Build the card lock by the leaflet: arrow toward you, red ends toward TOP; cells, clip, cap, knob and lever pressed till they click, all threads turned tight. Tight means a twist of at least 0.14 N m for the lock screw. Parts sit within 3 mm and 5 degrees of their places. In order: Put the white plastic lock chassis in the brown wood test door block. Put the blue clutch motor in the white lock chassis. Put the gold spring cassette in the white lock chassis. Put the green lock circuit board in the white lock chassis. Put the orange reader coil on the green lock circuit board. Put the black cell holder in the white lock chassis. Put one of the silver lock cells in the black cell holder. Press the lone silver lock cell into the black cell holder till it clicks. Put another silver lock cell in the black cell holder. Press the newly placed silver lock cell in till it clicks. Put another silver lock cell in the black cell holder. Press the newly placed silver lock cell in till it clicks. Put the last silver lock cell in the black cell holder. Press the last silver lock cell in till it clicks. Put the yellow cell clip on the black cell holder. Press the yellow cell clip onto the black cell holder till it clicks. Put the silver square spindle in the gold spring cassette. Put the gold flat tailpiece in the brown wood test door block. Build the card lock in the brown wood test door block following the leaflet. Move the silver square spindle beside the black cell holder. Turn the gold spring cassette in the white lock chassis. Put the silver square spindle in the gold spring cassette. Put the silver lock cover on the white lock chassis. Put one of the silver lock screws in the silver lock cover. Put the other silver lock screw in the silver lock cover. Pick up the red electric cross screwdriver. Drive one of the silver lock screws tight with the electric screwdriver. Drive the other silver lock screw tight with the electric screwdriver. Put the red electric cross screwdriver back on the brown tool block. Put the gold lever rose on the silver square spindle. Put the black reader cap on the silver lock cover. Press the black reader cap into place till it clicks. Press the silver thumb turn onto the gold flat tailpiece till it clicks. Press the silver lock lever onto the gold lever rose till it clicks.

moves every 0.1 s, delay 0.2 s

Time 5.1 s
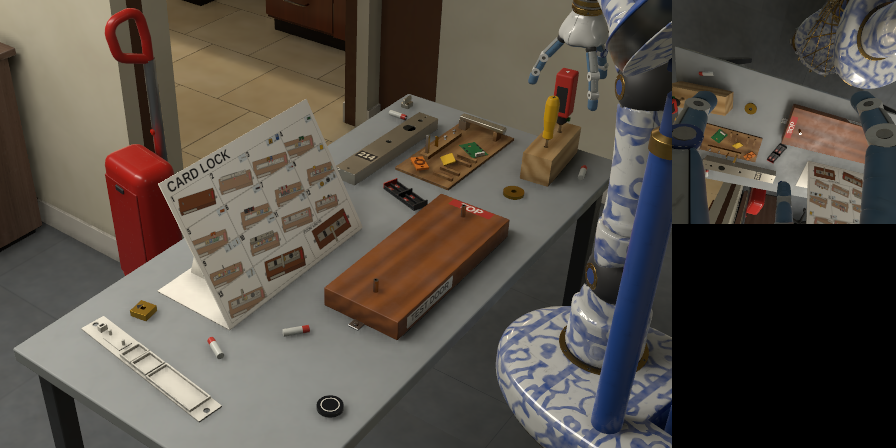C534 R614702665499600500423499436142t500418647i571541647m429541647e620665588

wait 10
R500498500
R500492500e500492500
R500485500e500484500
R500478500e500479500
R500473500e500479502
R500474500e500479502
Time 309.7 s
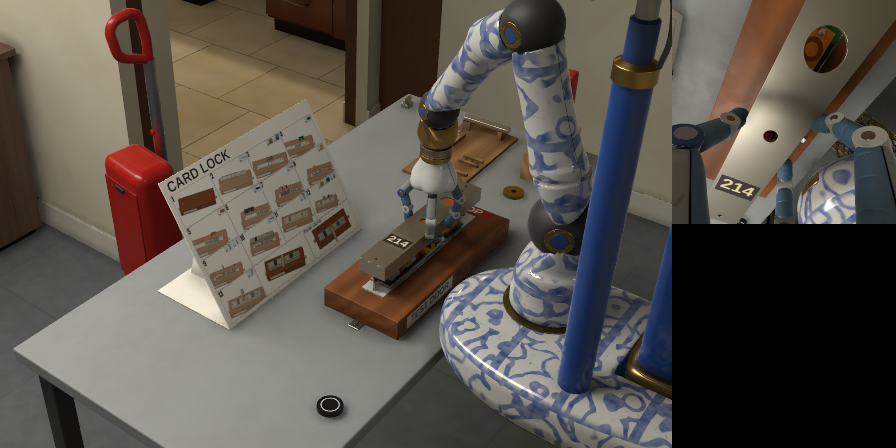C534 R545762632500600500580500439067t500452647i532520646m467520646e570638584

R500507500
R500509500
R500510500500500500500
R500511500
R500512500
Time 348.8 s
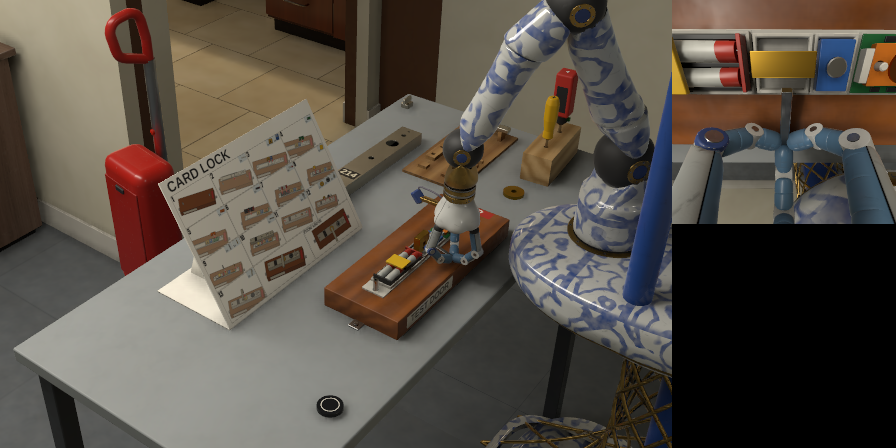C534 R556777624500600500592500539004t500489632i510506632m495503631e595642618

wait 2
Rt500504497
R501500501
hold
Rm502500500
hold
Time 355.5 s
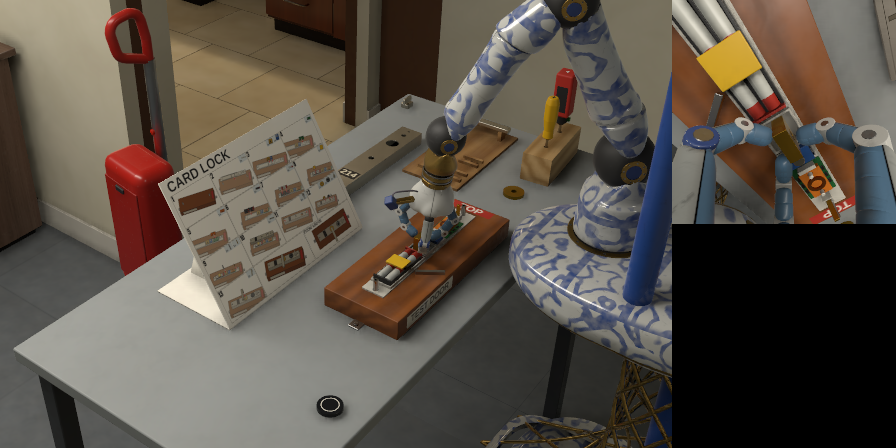C534 R542773635490599509513493599026t500480633i519510633m482510633e594643624

Rt500503500i496497500m505498500
Rt500499500i500500499m505497500
Rt500498499i500500499m506497499
Rm506497499
Rt500502499i497498498m503500498
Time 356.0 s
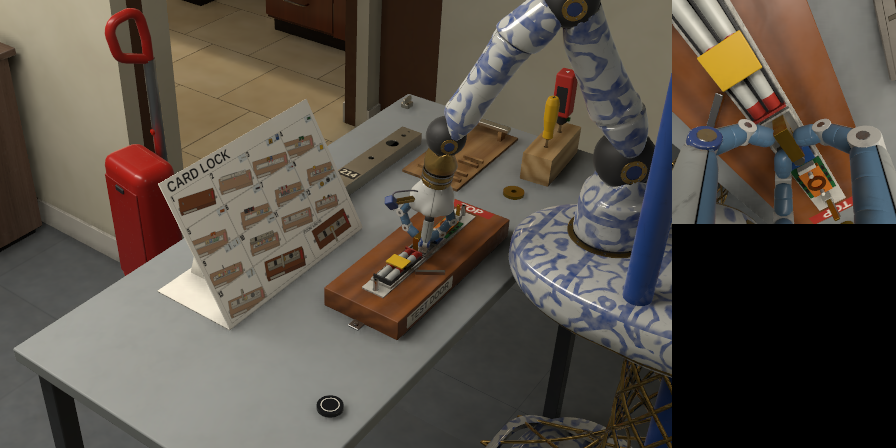C534 R542773635490599509513493599020t500481633i517510633m487506634e594643624

Rt500505498i493496496m505499496
Rt500507497i490495495m507497494
Rt500506497i490495494m508497494
Ri491495495
R499499499
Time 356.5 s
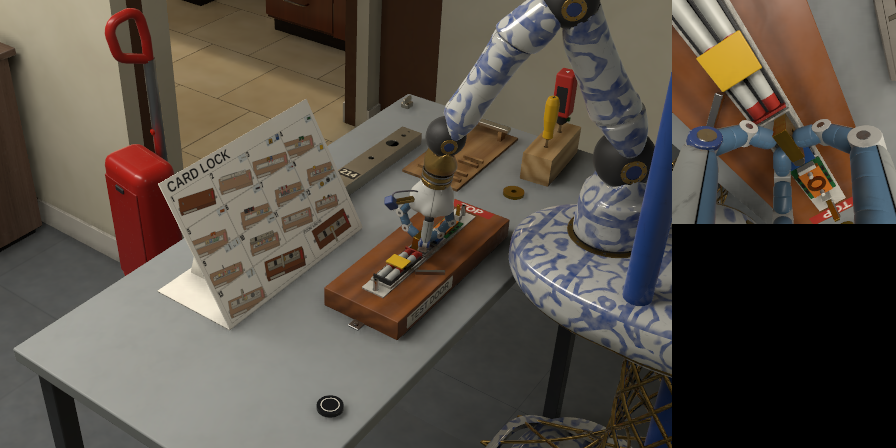C534 R542773635490599509513493599014t500485631i516509632m489503631e594643624

Rm506500496
R499498500498500498500m506501497
R499498501496500496500
R499499502495500494500
R499499501495500493500
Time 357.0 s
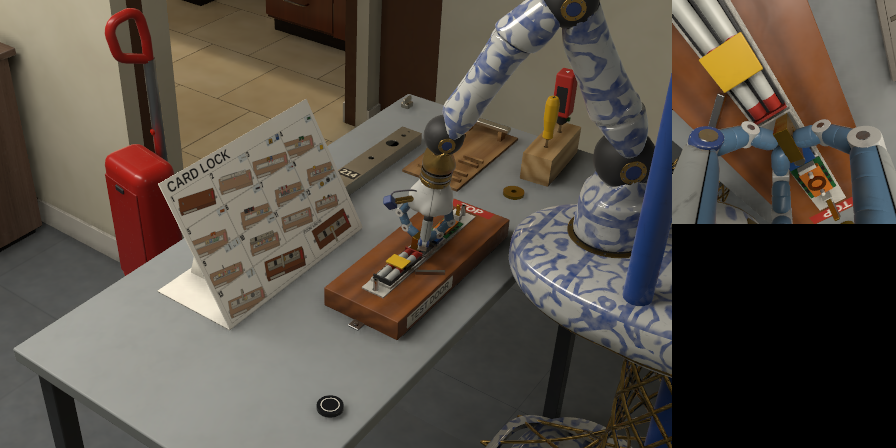C534 R541772635492600506513495599013t500485631i516509632m490502631e593643626

R499499501495500493500
R500499500495500493500m506502497
R500499500495500493500
R500499501495500493500
R500499501494500493500
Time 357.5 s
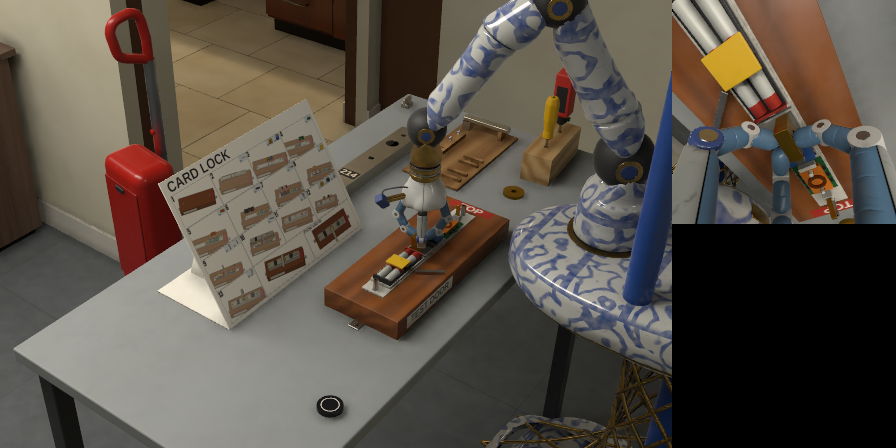C534 R541772635505600497513502599013t500485631i516509632m490502631e589645630

R500499501494500494500
R500500500495500494500
R499499500495500493500
R499499501495500493500
R499500501495500493500i491494494m507503497
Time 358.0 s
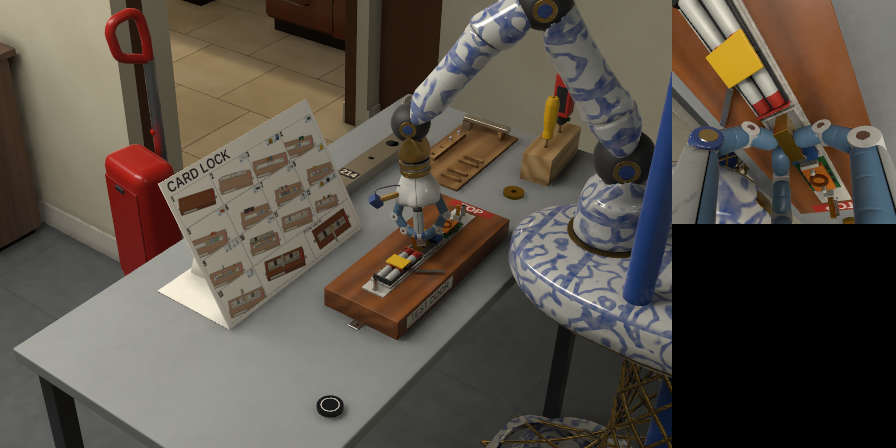C534 R542772635517598488513510599013t500485631i516509632m490502631e584649634

R500500500495500493500
R500500500495501493500
R500500501495501493500
R500500501495500493500
R500500500495500494500
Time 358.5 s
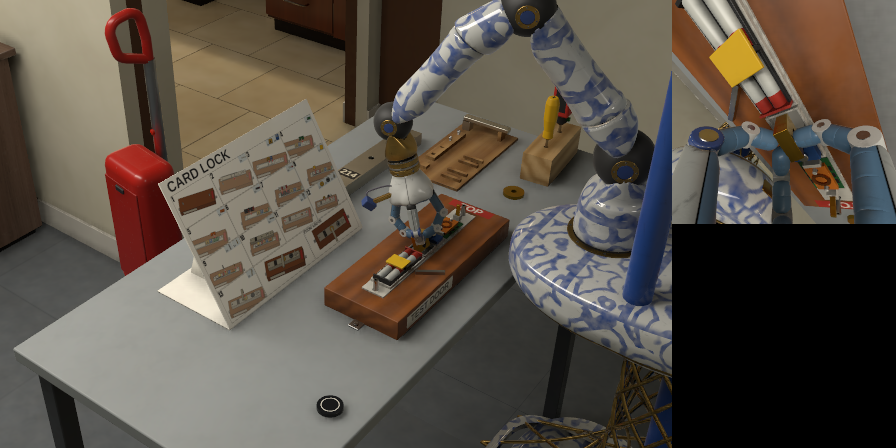C534 R542772635528594479516517597013t500486631i516509632m490503631e579653638

R501501500495500494500
R501501501495500493500m506503498
R500501501495500493500
R499501500495500493500
R500501500495500494500
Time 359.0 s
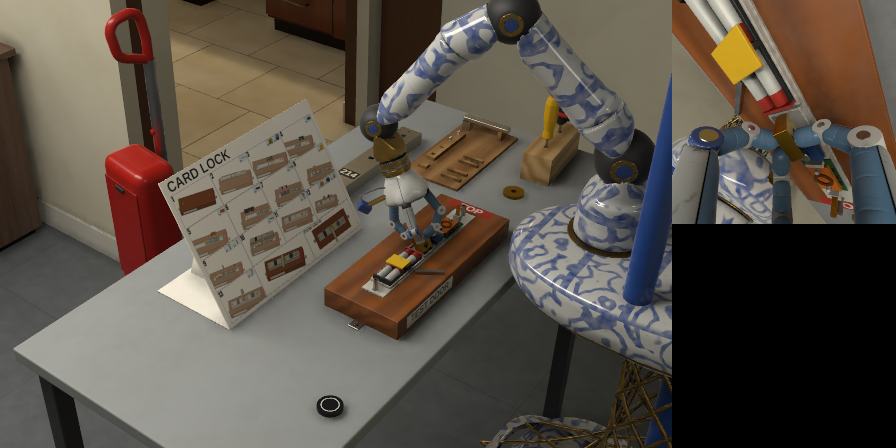C534 R542772635539587470518524595013t500486631i516509632m490503631e573658641

R500501500497500496500
hold
hold
hold
R501500500499500499500
R501500499498500498500
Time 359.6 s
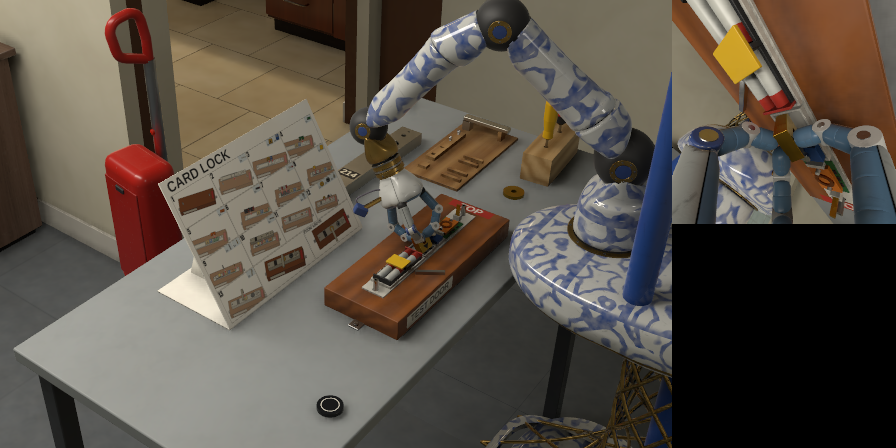C534 R542772634544583467520527594013t500486631i516509632m490503631e571662643

R501500499497499497500i491493494m506504498
R501500499497499496500
R502500499496499495500
R501500499496499495500
R501500499497499496500i491495495m506499496
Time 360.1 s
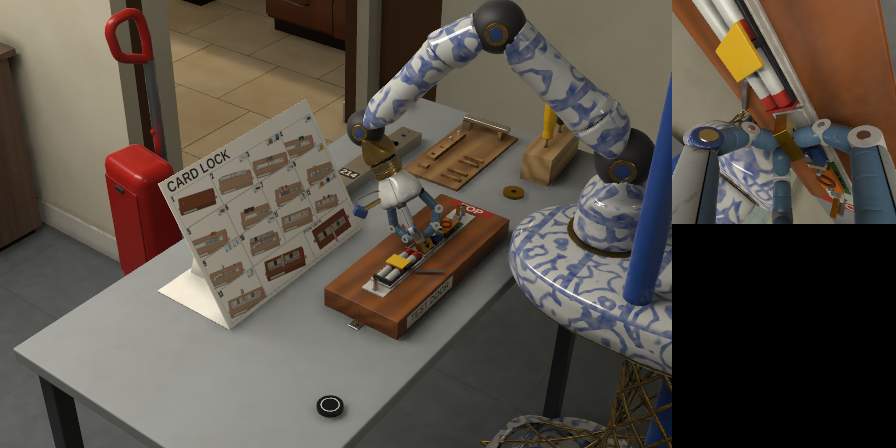C534 R543772634548580464520530593013t500486631i516509632m490503631e568665644

hold
R501500500
R500501500
Rm506501497
hold
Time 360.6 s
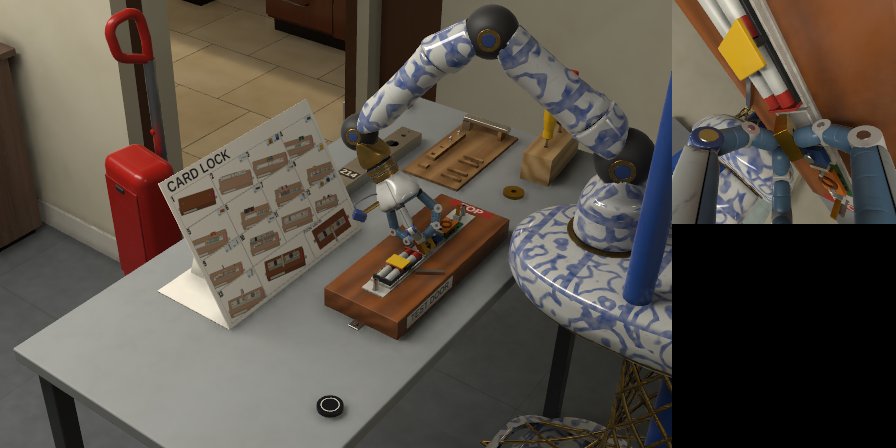C534 R543772634552576461520533592013t500486631i516509632m490502631e567667645

hold
Rt500501500i495497498m503500499
R501500500t500499500i499500500m500499500
Ri501500500m499501500
Rt500498500i502501500m498501500
R500500499t500498500i502501500m498502500
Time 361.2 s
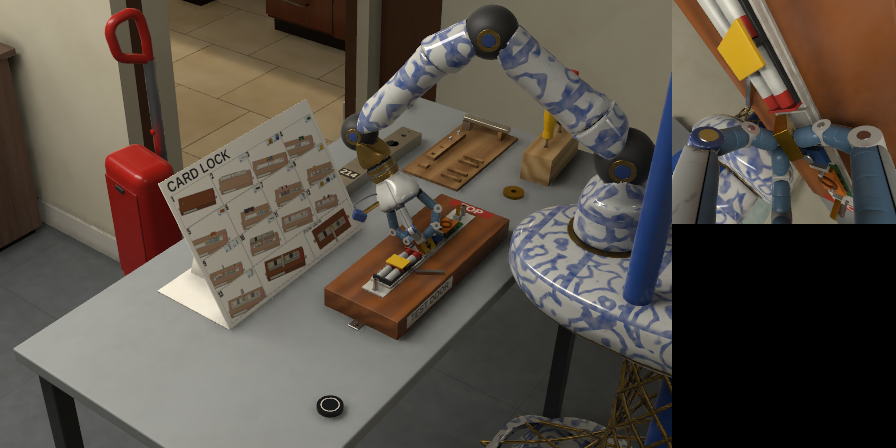C534 R543772634552576461520533592014t500485631i516509632m490501631e567666645

Rt500497500i503502500m497502500
Rt500491501i508505500m490508501
Ri510505500m490509501
Rt500494501i510506501
Ri508505502m496504501
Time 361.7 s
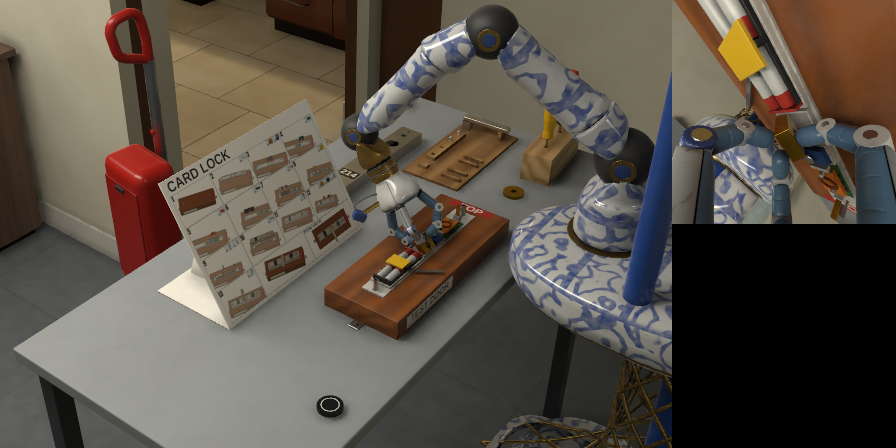C534 R543772633552576461520533592030t500477632i522513631m481508631e567666645

Rt500499501m498502501
Ri506503503
R500501501
R499500501m500501500
R499500502i505503504
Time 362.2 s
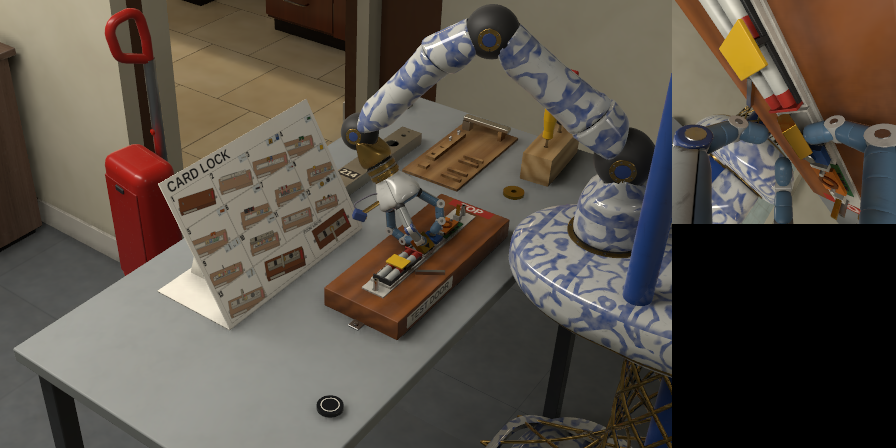C534 R543772634552576461520533592038t500474633i526515631m477512632e567666645

R498499502
R497499503
R496499503i503502502
R496499503i501501501
R497498502i497499499
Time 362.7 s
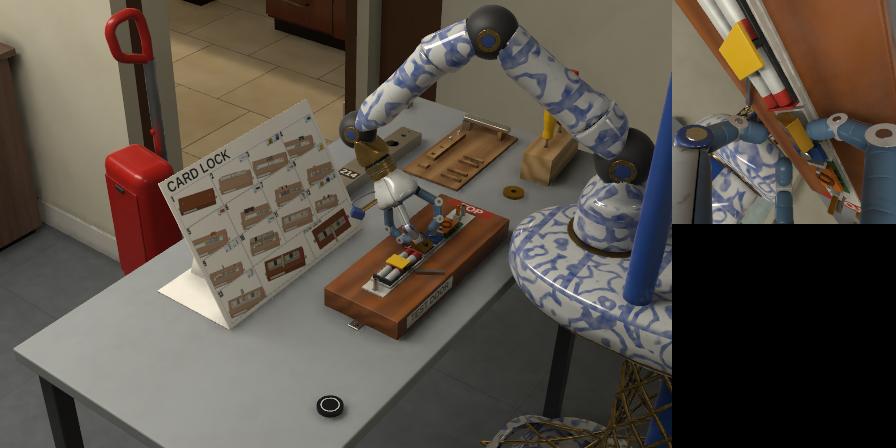C534 R541771635552576461520533592042t500474633i530517635m477513632e567667645

R497497503i494497498
R496497503i493496498
R497496502501500503500
R499494501505501508500
R501492500508501512500
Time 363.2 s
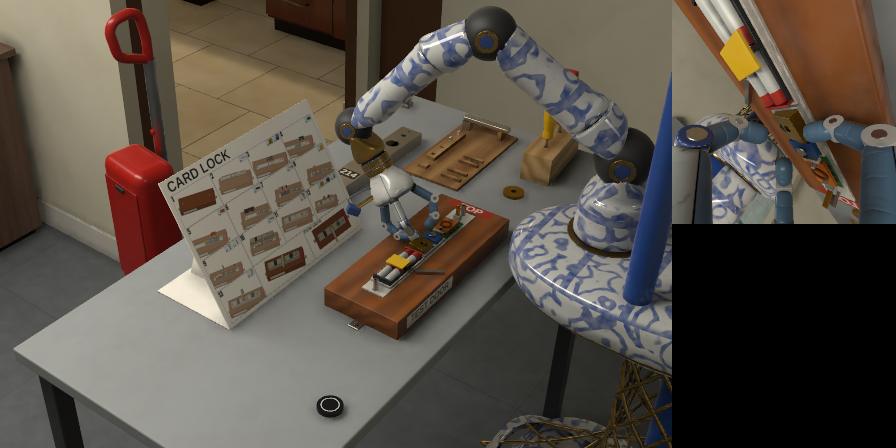C534 R540770636551577462520533592037t500474633i524514633m477513632e567667646

R501492499509501513500
R500493499509500514500
R501493500509500514500
R502493499509501513500
R501494499510501513500
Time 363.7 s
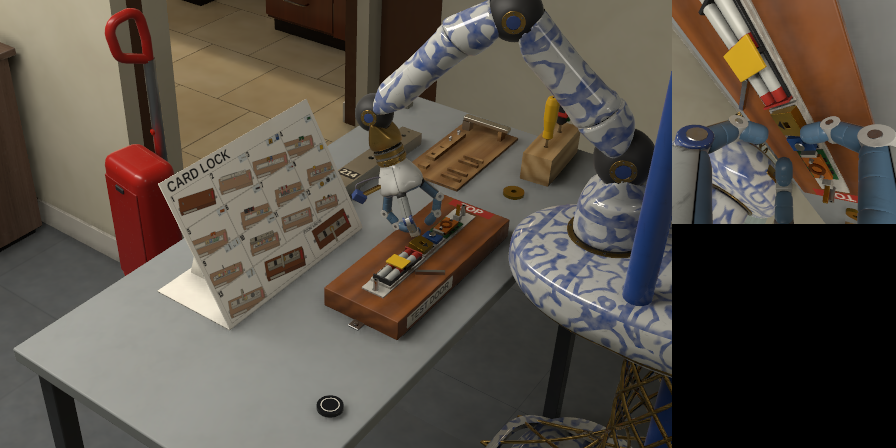C534 R539767636532591474515522596036t500474633i523513633m477513632e578654640

R501495499510501513500
R502494498510500513500
R502493497510500513500
R502493498511501513500
R501494498509501510500
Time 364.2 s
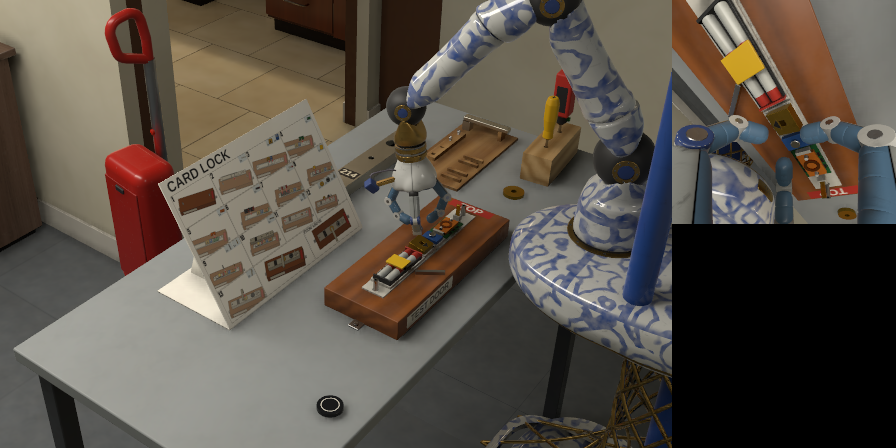C534 R539764636509599491513508599036t500474633i523513633m477513632e591644632

hold
hold
R500500501
hold
R501501499t500494500i505503500m495503500
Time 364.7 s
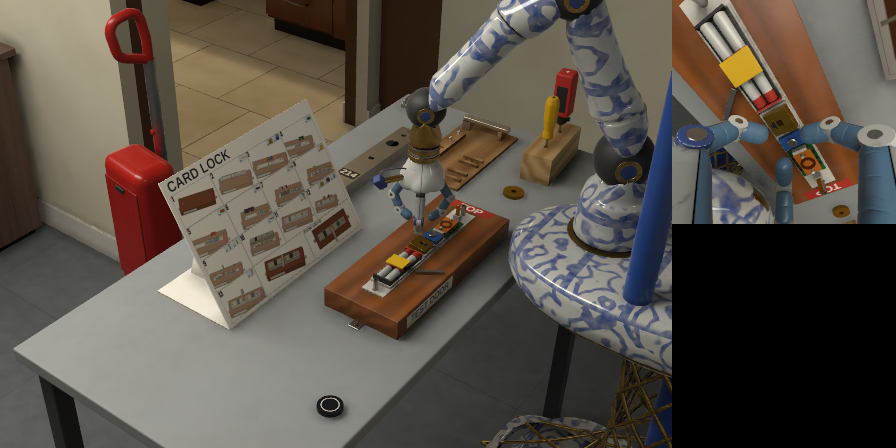C534 R539763636500600499513501599036t500474633i523513633m477513632e596642629

R503503498t500490505i510506507m490506507
R504504497t500486510i512507511m488507511
R505505497t500489510i510505510m490506510
R505506497i505503505
R504507497t500496503
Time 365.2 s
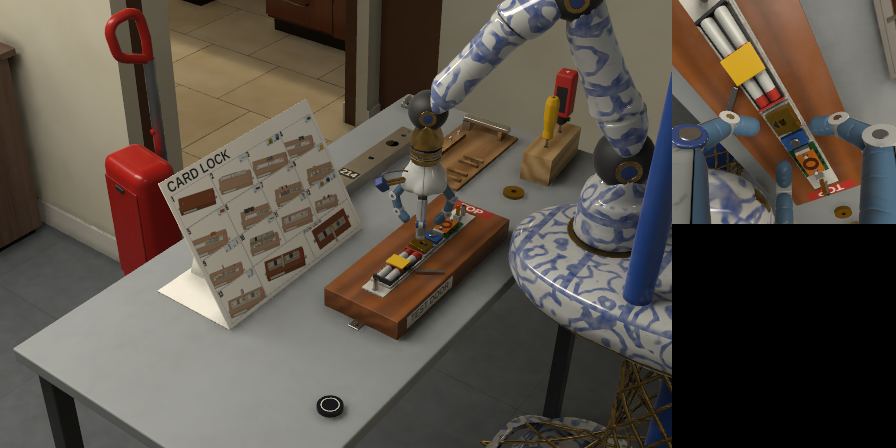C534 R541764635501600499513501599064t500460642i535520642m465520642e596642629

R503507497t500499501
R503507497
R503507498
R502507499501499500500
R502508499
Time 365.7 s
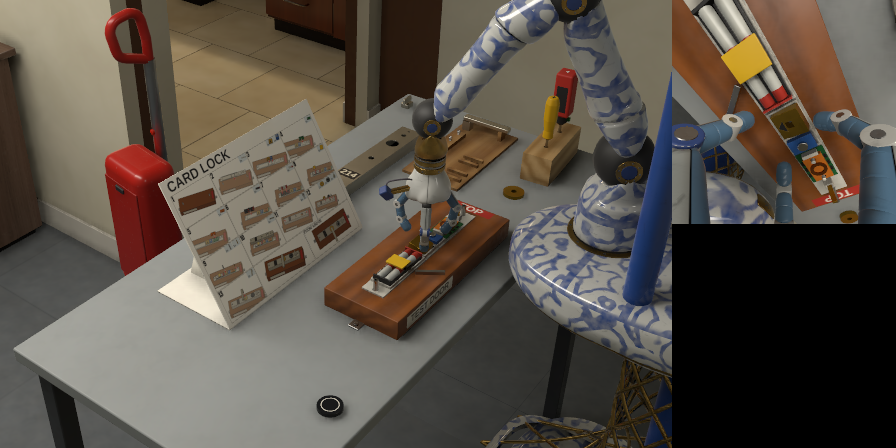C534 R543768633501600499513501599069t500458645i536521644m463521644e595642629

R502508499
R501508500
R500507500
R501506500
R501503499
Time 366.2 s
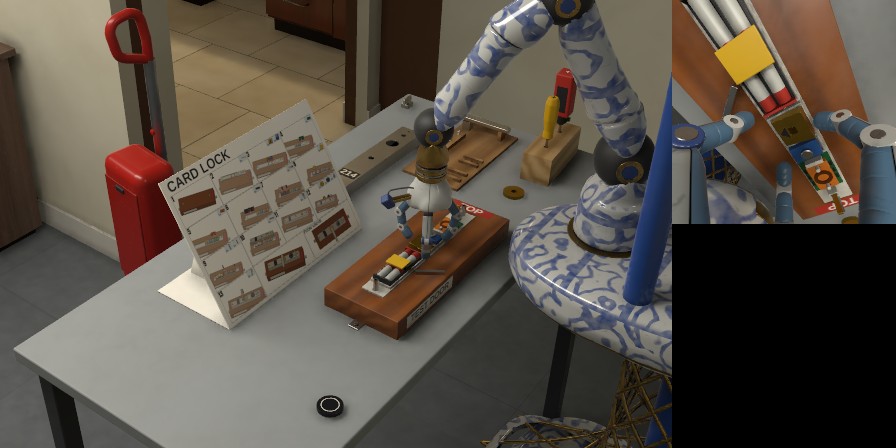C534 R543772633501600500512500599069t500458645i536521644m463521644e592644628

R502500499
R502499498
R502500498
R502500499
R502500499
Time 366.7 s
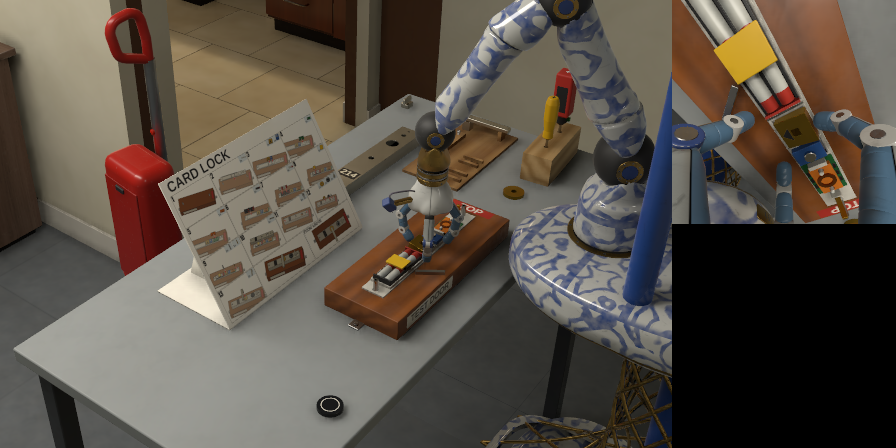C534 R544773632501600500512500599069t500458645i536521644m463521644e592644628

hold
R500499500
R498498502
R497498502
hold
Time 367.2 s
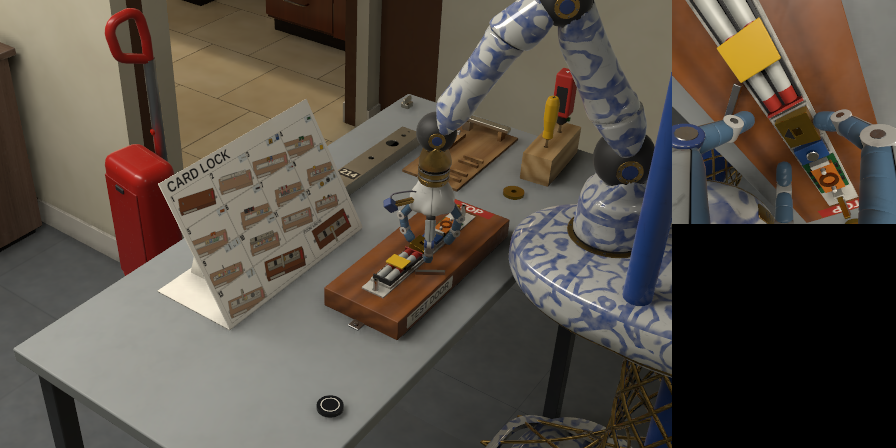C534 R544772632501600500512500599069t500458645i536521644m463521644e592644628

hold
hold
R500496500500501500500
R501492500500503500500t500503497i497498497m503498497
R501487500500504500500t500507493i492495490m508495490
R501486499500504500500t500512488i490494489m511494489
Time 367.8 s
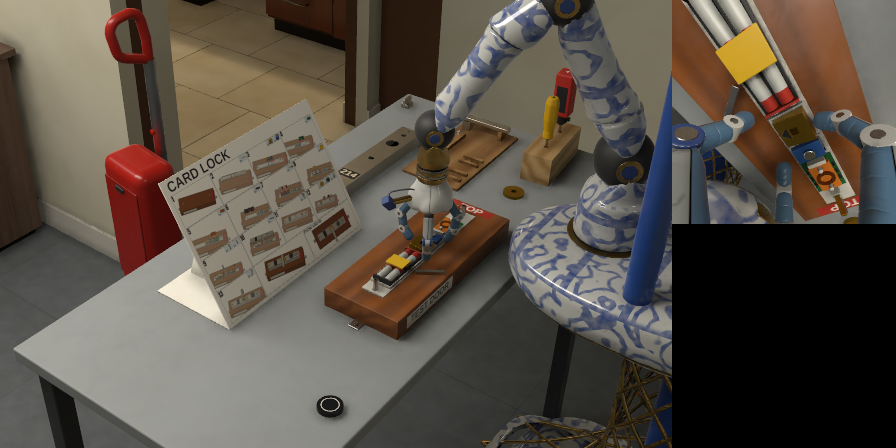C534 R544771633501600500514500599067t500458644i536521643m464521643e593643628

R502486495500505500500t500511491i491494492m510494492
R503489492500507500500i491495497m509495497
R505492489500507500500t500503499i491495499
R505495487500507500500t500502500i495497500m505497500
R506498485500508500500t500505500i495497500m505497500
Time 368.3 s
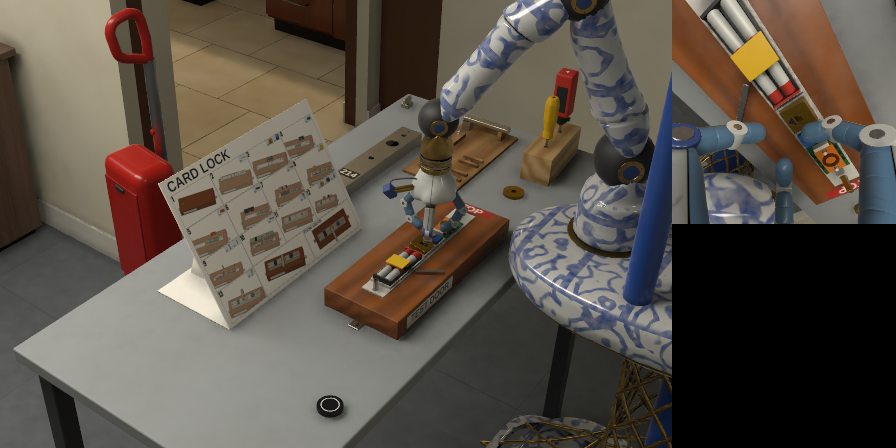C534 R545765630500600500524500597036t500472633i521512633m478513633e599641626

R507500485500508500500t500506500
R507501486500508500500t500506500
R506502486500508500500t500504500
R506503486500507500500t500500499i498499499m503498499
R506505487500507500500t500502498i495497497m505497497
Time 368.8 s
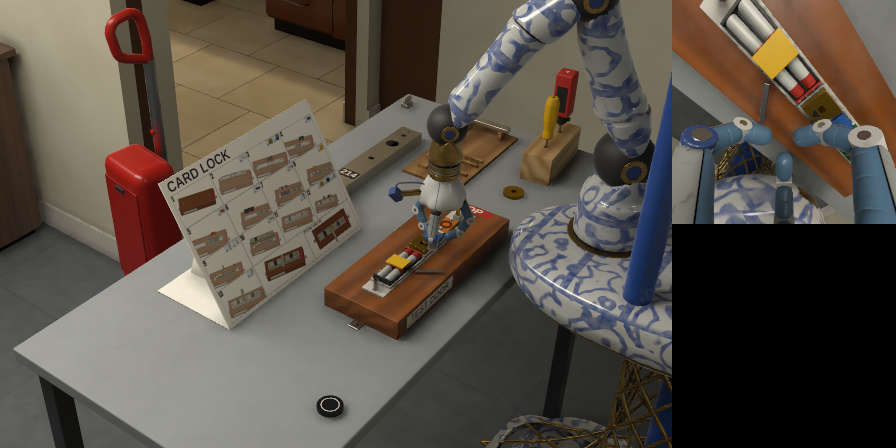C534 R548765622500600500538500593024t500479633i516509633m483510633e601640623

R505508488499507500500t500501500i501500500m499500500
R504511490499507500500i502501501m498501501
R503513493500506500500t500501501
R502513497500505500500
R501512499
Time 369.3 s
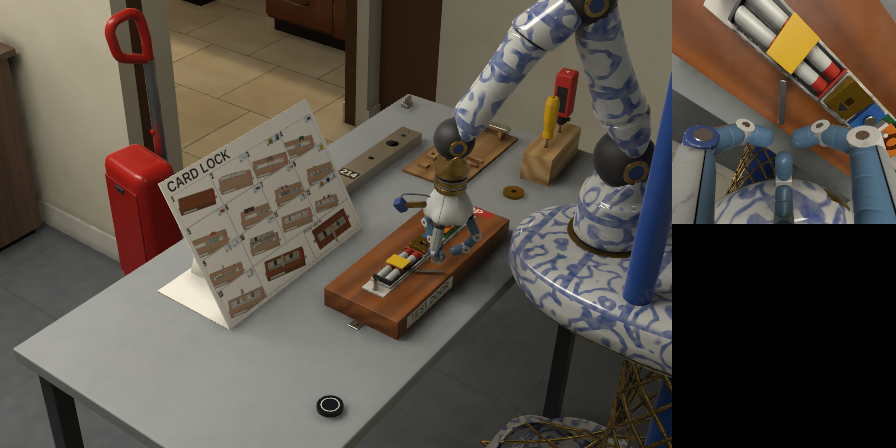C534 R551769616500600500549500587022t500481633i516509633m484509633e599641621

R500509500500502500500
R500505500
hold
hold
hold
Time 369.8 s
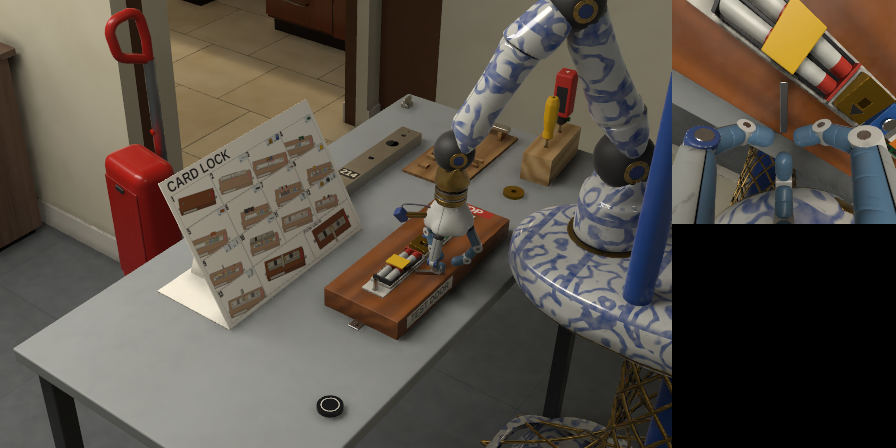C534 R551773616501600500552499586022t500481633i517509633m484509633e595642620

R500495500500499500500t500495500i504503500m496503500
R500491500500498500500t500489501i509506500m491506500
R500487501500497500500t500486503i513508504m487508504
R499486502500495500500t500486507i516509510m484509510
R497487505500494500500t500487510i512507511m487507511
R497489509500494500500t500491508
R495492512500493499500
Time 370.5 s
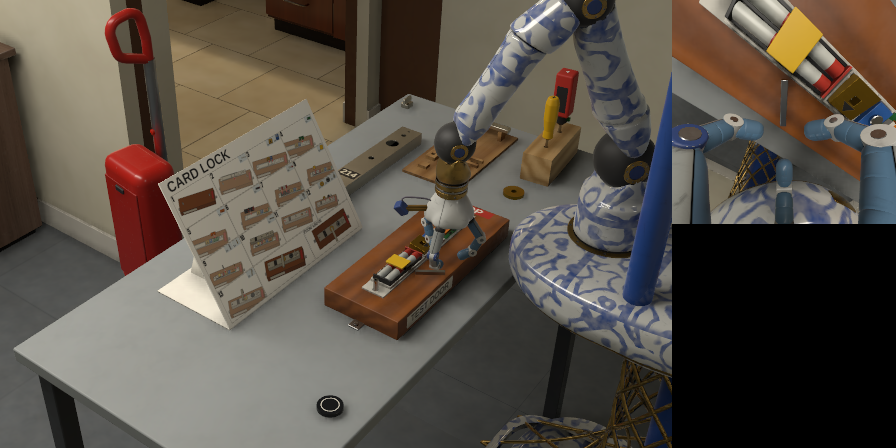C534 R550768617500600500547500588056t500465638i532518640m469518640e600640621

R494494514500493500500
R494497515500492500500
R494498515500492500500
R494499515500492500500
R493500514500492500500
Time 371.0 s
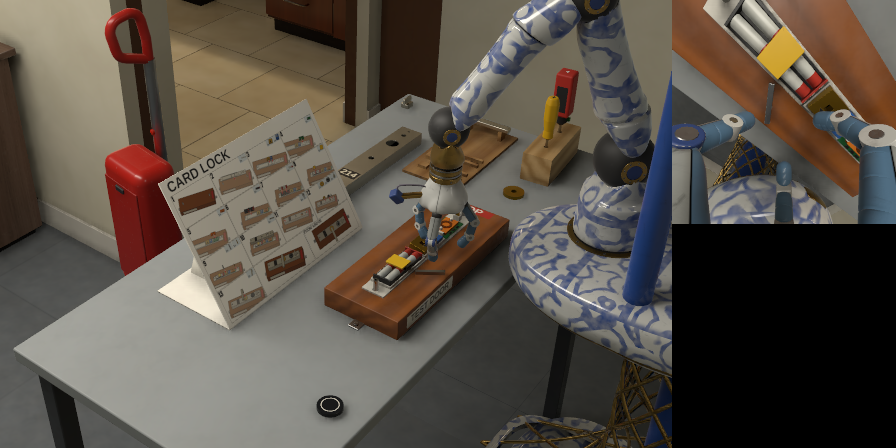C534 R548765623500600500535500594068t500458644i536521645m463521645e601640624

R494502514500492500500
R495505514500493500500
R495508512500493500500
R495510510500494500500
R497512506500495500500
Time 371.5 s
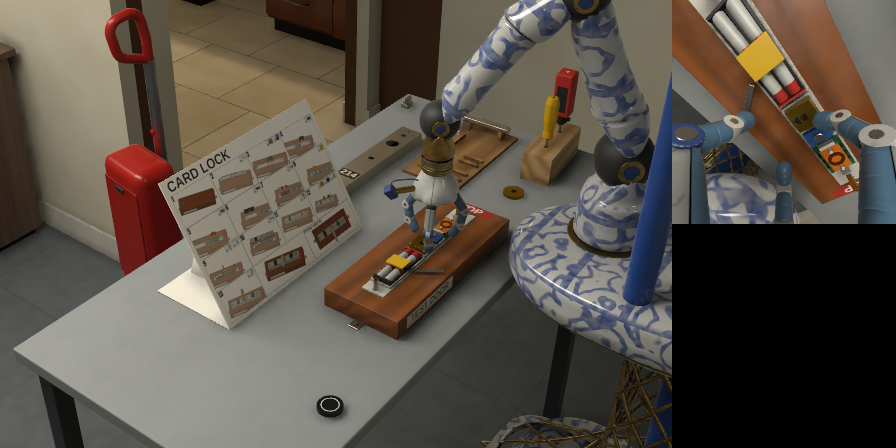C534 R545766631501600499522500598068t500458644i536521645m463521645e597641627

R499513503500495500500
R500512501501496500500
R500509500
R501504499500499500500
R502501499
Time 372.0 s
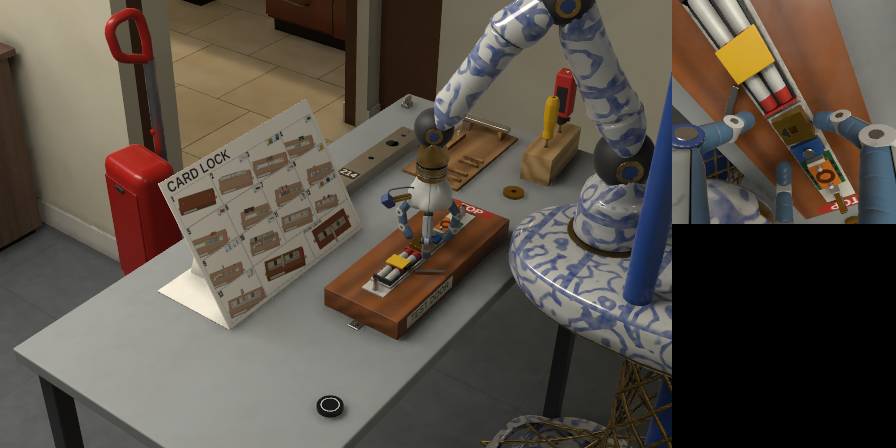C534 R544772633501600500513500599068t500458644i536521645m463521645e591644628

R502500499
R502500499
R502500498
hold
R501500499
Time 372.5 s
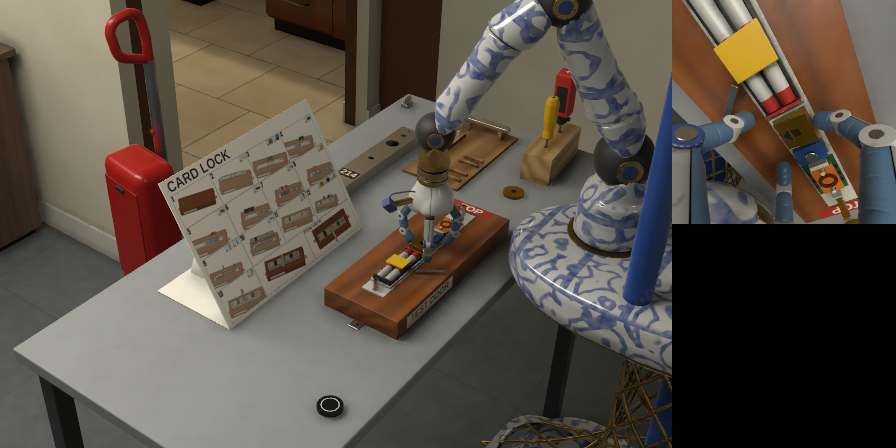C534 R544773632501600500513500599068t500458644i536521645m463521645e592644628

R501499500
R499498501
R498497502
R498494502
R499491501
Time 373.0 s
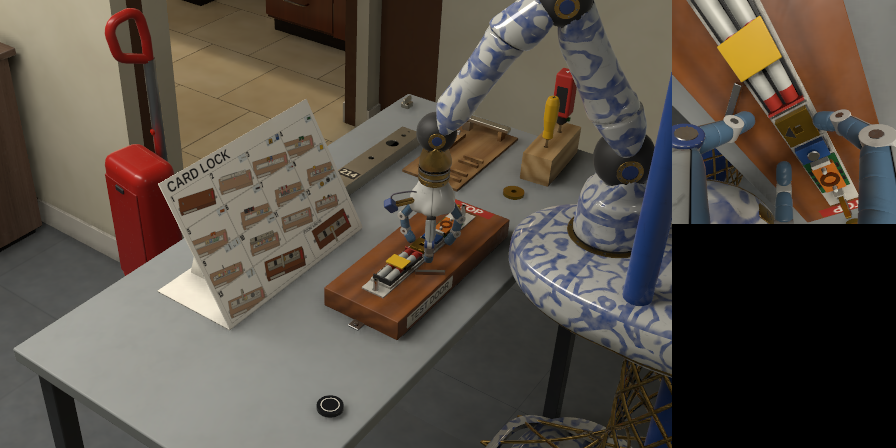C534 R544772632501600500513500599068t500458644i536521645m463521645e592644628

R500489501
R500489500
R500493500
hold
hold
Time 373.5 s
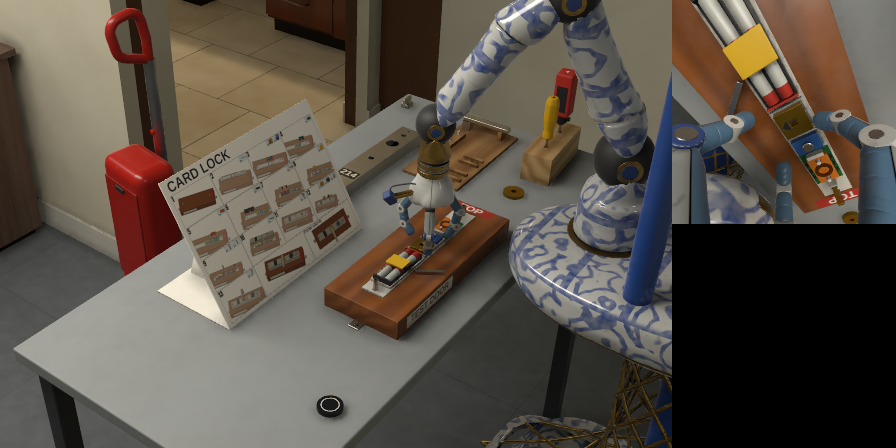C534 R544768633501600500513500599068t500458644i536521645m463521645e596642628

R500496500500501500500t500502497i498499497m503499497
R500492499500503500500t500506493i493496490m507496490
R502491495500505500500t500512489i490494489m510494489
R504493491500505500500t500512491i491494491m510494491
R506496487500506500500i491495496m509494496
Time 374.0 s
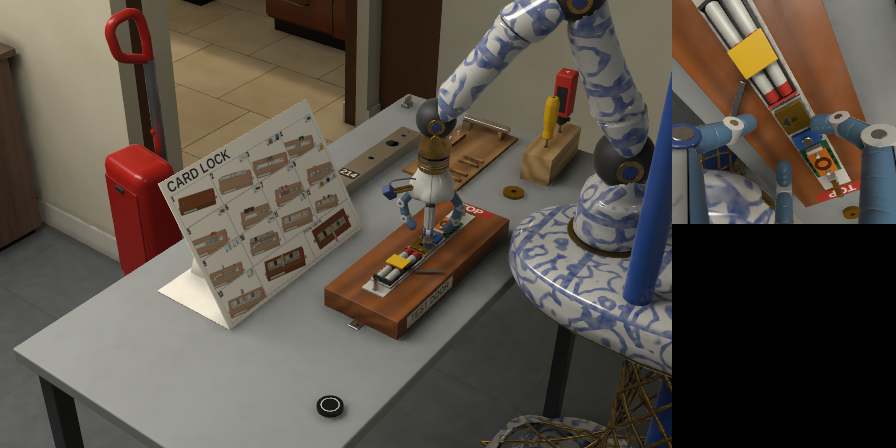C534 R544765632501600500516500599053t500465638i529517636m470517636e598641627

R506498486500508500500i492495499m508495499
R506500486500508500500t500502500i495497500m505497500
R506501486500508500500t500504500i496497500m505498500
R506501486500509500500t500505500i496498500m504498500
R505501486500509501500t500506500
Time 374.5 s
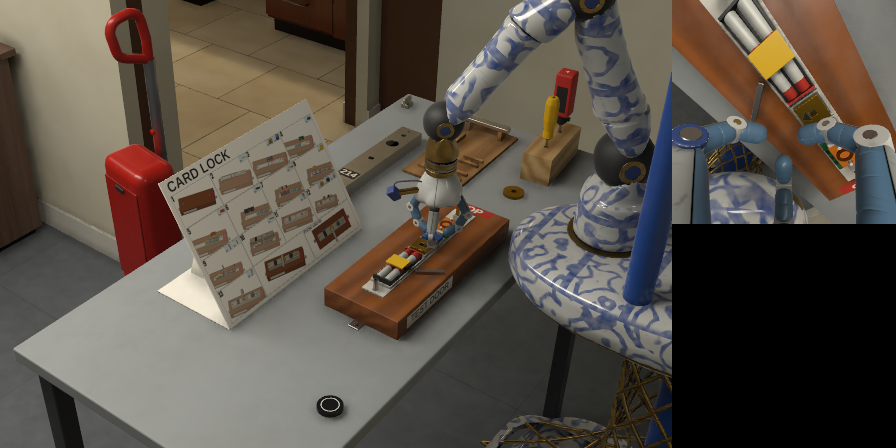C534 R548765624501600500531500595030t500475633i519511633m481511633e601640625

R505503486500509501500i498499500
R506505487499509500500t500500499i498499499m502499499
R505508488499508500500t500502498i496497497m504497497
R503511491500507500500t500500499i499500500m501500500
R503513494500507500500t500502501i501501501m499501501
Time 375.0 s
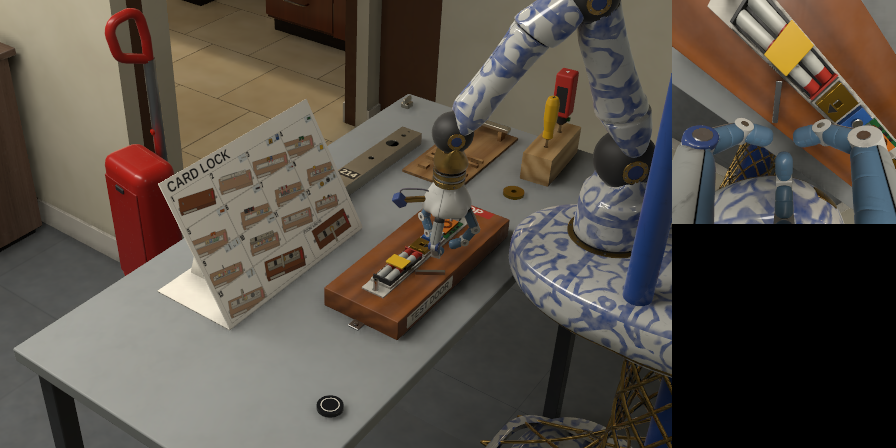C534 R550767617500600500545500589020t500480631i514508631m486508631e601640622

R502513497500506500500
R501511498500504500500
R500509499500503500500
R500505500
hold
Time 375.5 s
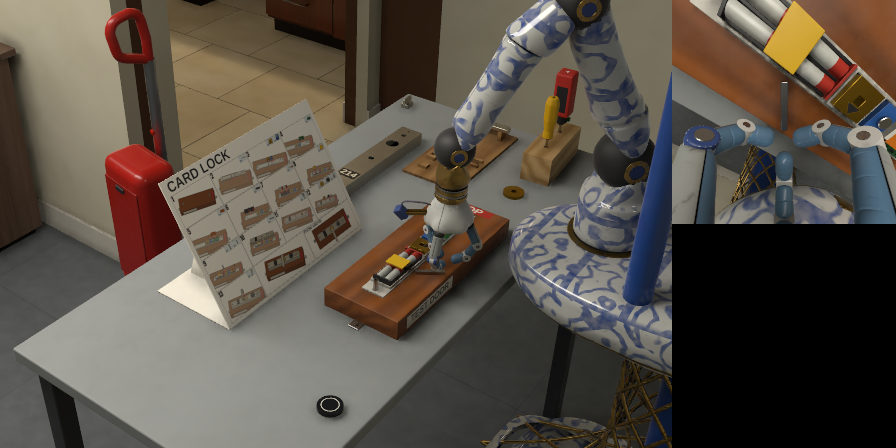C534 R551773616500600500553500585022t500481633i516509633m484510633e596642620

hold
hold
R500504500t500501499i499499499m501499499
R500508500t500503498i496497497m504497497
R500510501t500501499i499499499m501499499
R500510501t500502499i497498498m503498498
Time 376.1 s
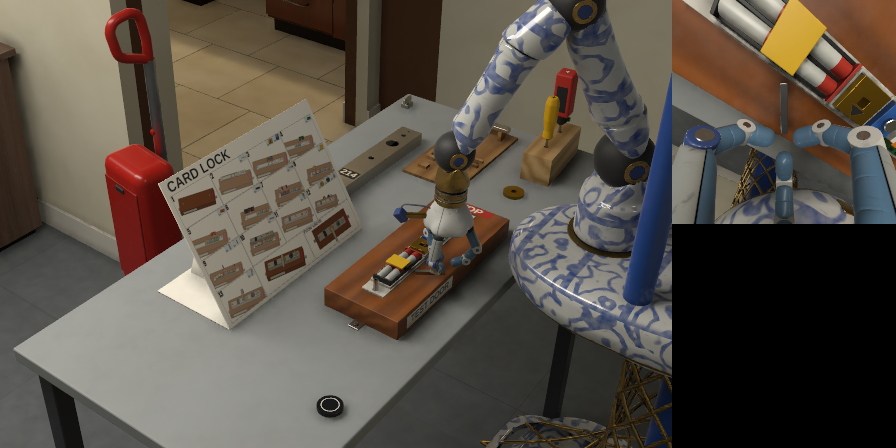C534 R551775616500600500553500585019t500482632i515509632m485509632e594643620

R500509500500499500500t500503499i496498498m504498498
R501508500
R500505500t500500501i502501502m498501502
Rt500498502
hold
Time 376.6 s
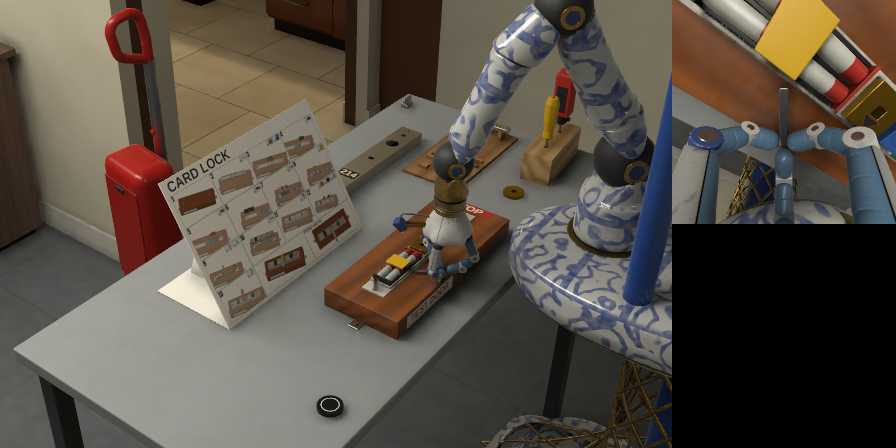C534 R551779616500600500552500585011t500485631i511506630m489506630e590645619

Rt500502501i499499501m501499501
Rt500505501i496498501m503498501
Rt500505500m504498500
Rt500505500i496498500m504498500
Rt500500499i500500499m504498500
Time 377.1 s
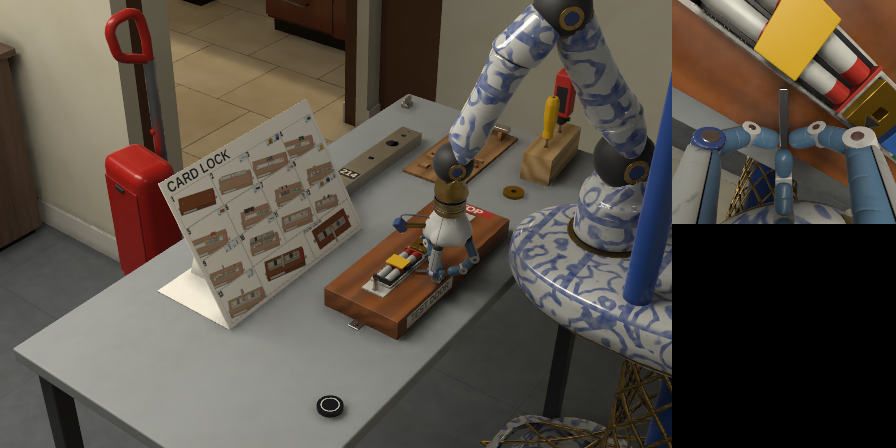C534 R551779616500600500552500585009t500488633i511507633m489506632e590645619

Ri500500499m504498500
Rt500499499m504498500
Rt500502499i498498499m501500499
Rt500504498i495497497m503498497
Rt500505498i494496496m504498496
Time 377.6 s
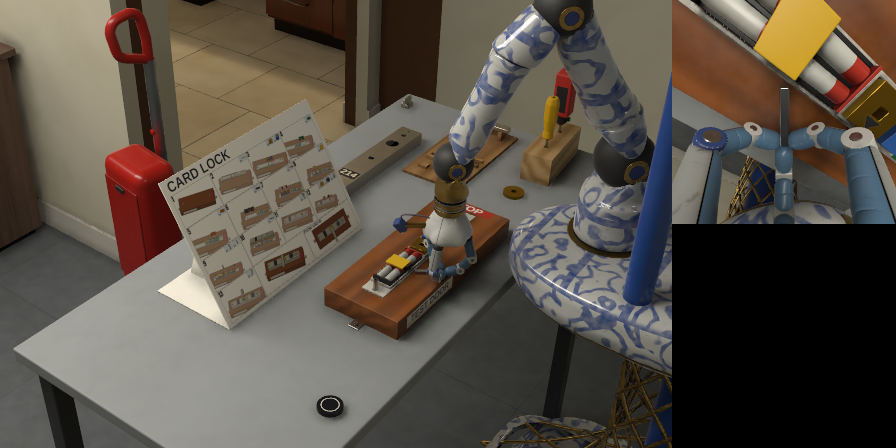C534 R551779616500600500552500585006t500488632i511507632m493504632e590645619

hold
Rt500503498i496497497m501499499
hold
R500498501i496496497
R500497501m501500500
R500495500
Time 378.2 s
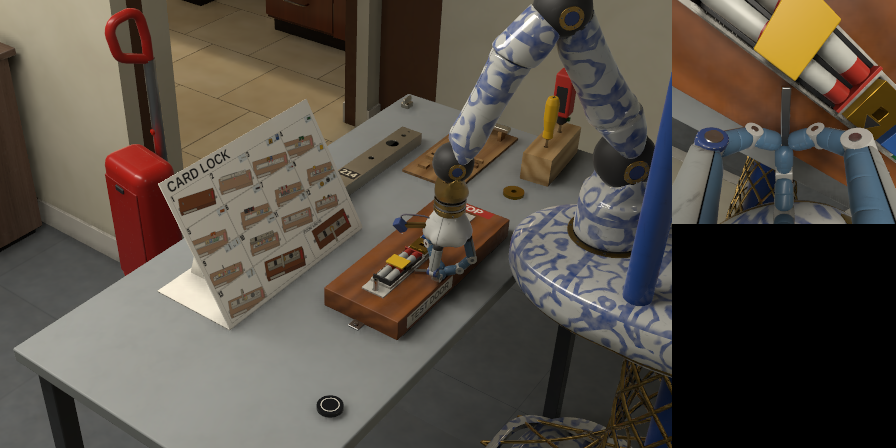C534 R551779616500600500552500585005t500488632i511507632m494504631e590645619

R500493500
R500490500
R500489500
R500489500
R500489500
